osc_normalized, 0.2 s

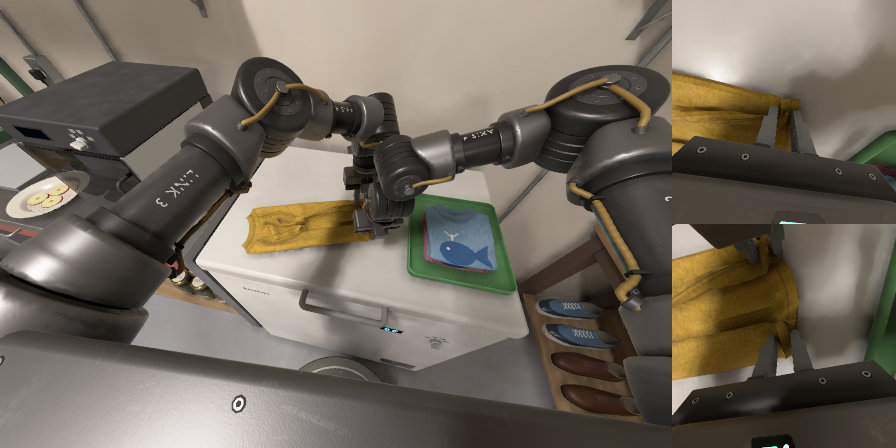R 504 -36 18, 34 9 -94, 26 -96 0, 19. L 614 -8 19, 1 0 -100, 26 -97 0, 18. Base. Camera 123 9 523, 61 8 -79, 13 -99 0

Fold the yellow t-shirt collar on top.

[0.000, 0.003, 0.006, 0.000, 0.008, 0.000, 0.76, 0.005, 0.005, 0.000, -0.006, 0.009, 0.001, 0.76, 0.000, 0.000, 0.000]
